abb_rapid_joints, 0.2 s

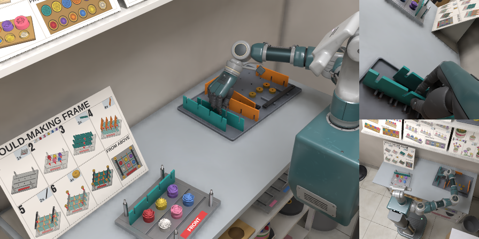R joints 75 57 -80 80 119 -70 -71, 554 -222 52, 0 4 -100, 7 100 4, 0, tips 15 39 124, 16 55 125, 6 43 72, -10 40 64, -21 39 58. Torso joints 667. Base. Camera -220 868 1034, 53 -59 -61, -75 -66 -1
MoveAbsJ [75.0,56.6,-79.7,80.2,118.8,-70.3,-70.6], vmax, fine, tool0;
g_MoveTo 0.0;
Set_thumb [15.4,38.9,124.1];
Set_index [16.3,54.7,125.5];
Set_middle [6.3,43.5,71.9];
Set_ring [-9.9,40.0,63.9];
Set_little [-21.3,39.5,57.5];
Set_torso [667.4];
Set_base [0.0,0.0,0.0];

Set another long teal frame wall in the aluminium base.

MoveAbsJ [75.2,56.7,-79.6,80.3,118.8,-70.5,-70.4], vmax, fine, tool0;
Set_thumb [15.4,45.9,122.1];
Set_index [17.4,47.4,123.2];
Set_middle [6.3,43.5,69.0];
Set_ring [-9.9,40.0,61.1];
Set_little [-20.3,39.5,55.2];
Set_base [-0.2,-0.2,0.0];
